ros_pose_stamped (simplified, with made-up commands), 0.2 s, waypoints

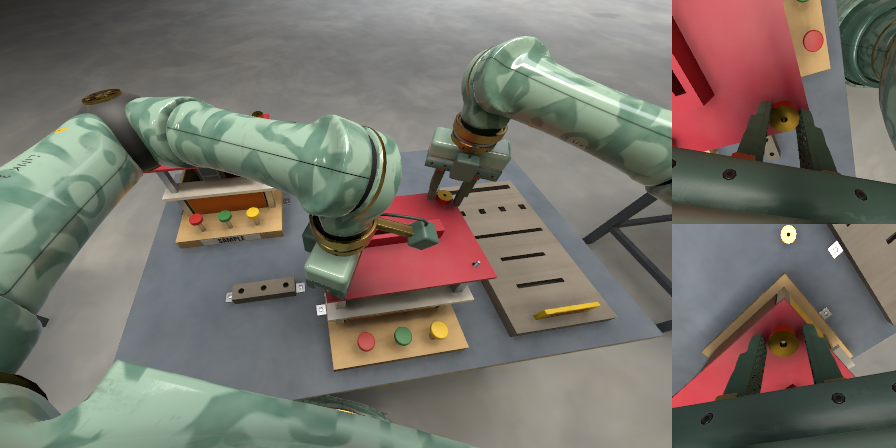R 513 -123 228, 0 0 -100, -15 -99 0, 37. L 308 38 230, 0 0 -100, -99 17 0, 27. Base. Camera 147 14 584, 59 12 -80, 19 -98 0
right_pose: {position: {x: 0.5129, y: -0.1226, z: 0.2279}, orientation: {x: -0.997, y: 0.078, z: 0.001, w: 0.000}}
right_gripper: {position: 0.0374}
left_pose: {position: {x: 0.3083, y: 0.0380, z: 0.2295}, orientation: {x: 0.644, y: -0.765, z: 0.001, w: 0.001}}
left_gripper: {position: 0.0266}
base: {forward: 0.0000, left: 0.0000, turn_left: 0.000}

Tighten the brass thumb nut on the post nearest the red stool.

right_pose: {position: {x: 0.5136, y: -0.1222, z: 0.2274}, orientation: {x: -0.986, y: -0.166, z: 0.001, w: 0.000}}
left_pose: {position: {x: 0.3078, y: 0.0380, z: 0.2291}, orientation: {x: 0.605, y: -0.796, z: 0.003, w: 0.003}}
left_gripper: {position: 0.0416}
base: {forward: 0.0000, left: 0.0001, turn_left: 0.000}
